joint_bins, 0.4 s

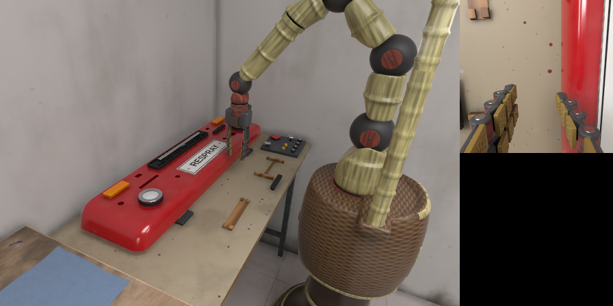R joints 3 0 37 105 0 39 -94, 491 -23 928, 0 0 -100, 100 1 0, 48. Torso joints 192. Base. Camera 69 958 1471, 37 -81 -46, -90 -43 3

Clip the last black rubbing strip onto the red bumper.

142 102 142 166 128 102 114 67 128 128 128 128
